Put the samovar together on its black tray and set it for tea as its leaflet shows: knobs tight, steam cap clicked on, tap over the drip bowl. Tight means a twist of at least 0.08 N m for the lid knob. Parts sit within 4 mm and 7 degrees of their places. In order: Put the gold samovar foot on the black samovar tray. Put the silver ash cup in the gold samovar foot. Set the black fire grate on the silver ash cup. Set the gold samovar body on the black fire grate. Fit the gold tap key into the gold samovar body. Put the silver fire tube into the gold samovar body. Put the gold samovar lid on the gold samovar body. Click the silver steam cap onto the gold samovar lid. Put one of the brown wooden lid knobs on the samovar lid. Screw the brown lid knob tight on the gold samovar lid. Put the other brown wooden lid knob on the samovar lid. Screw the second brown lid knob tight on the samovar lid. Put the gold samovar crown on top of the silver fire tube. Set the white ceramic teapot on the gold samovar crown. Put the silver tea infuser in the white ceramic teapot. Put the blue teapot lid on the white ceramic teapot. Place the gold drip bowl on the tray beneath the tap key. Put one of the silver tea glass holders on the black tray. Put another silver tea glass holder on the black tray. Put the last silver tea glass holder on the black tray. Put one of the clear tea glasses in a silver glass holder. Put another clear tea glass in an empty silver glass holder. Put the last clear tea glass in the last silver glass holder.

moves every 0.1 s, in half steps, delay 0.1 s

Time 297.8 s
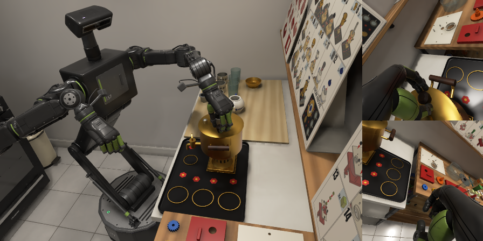C534 R425640422500600500584500445008t517531606i518564608m507543574r490541566l478539560e333613413 L518642446499600501433499574028t516474625i524433625m506430626r491458558l478459553e491607540

L499496502501398498500i500505500m500506500
L499498502501408498500i500505500m500505500
L498498504501436498500t500499500i500500499m500501500r500500501
Lt501495498i499502499m500503498r500500498l500499498
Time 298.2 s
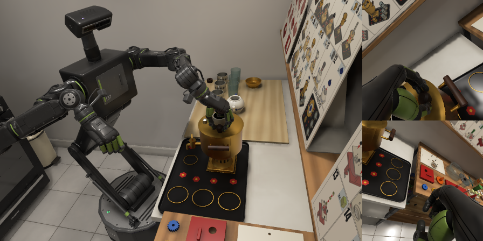C534 R425640421500600500584500445008t517531606i518564608m507543574r490541566l478539560e334613413 L518642446499600500400499505021t514470624i524436626m506433626r490459566l479461559e477604522

L499498508502520501500t502494498r500500497l501500497
L499498506499562502500t501493498i499503499m500504498r500500497l501500497e556500560
L499498506499588502500t500495499i500503500r500500497l501499498
L498498505499602502500t499494499r500500497l500500498
